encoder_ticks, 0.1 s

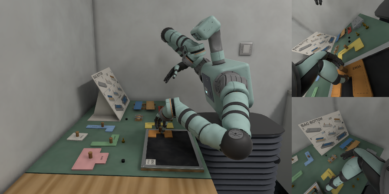R joints 142 40 -73 139 -124 124 -8, 333 -5 251, 52 50 -70, 39 -86 -33, 81, tips 13 -10 103, 18 89 104, 3 90 105. L joints 22 69 -17 140 88 -59 10, 384 158 31, 11 -19 -97, -43 87 -22, 28, tips 12 -18 104, 20 -59 105, 6 -59 105. Torso joints 153. Base. Camera 407 1083 433, 5 -97 -25, -100 -5 0
3663,2501,1219,3627,639,3456,1956,81,13,-10,103,18,89,104,3,90,105,2300,2830,1854,3643,3051,1374,2164,28,12,-18,104,20,-59,105,6,-59,105,153,0,0,2048

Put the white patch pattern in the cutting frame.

3663,2502,1219,3627,639,3456,1956,81,13,-10,103,18,89,104,3,90,105,2318,2848,1864,3648,3076,1370,2178,27,12,-19,104,20,-59,105,6,-59,105,153,0,0,2048
